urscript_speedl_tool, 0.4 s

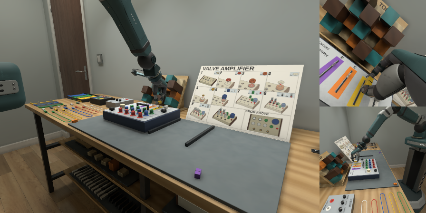R -3 173 840, -5 99 9, 64 -4 77, 10, tips 16 28 125, 16 62 126, 7 45 63. Base. Camera 266, 0 23 97, 100 1 0

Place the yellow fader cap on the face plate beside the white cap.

speedl(in_tool([-0.002, -0.001, 0.026, 0.00, 0.00, 0.00]), a=5)
rq_move(255)
set_thumb([0.000, 0.000, 0.000])
set_index([0.000, 0.000, 0.000])
set_middle([0.000, 0.000, 0.000])
set_base([0.000, 0.000, 0.000])
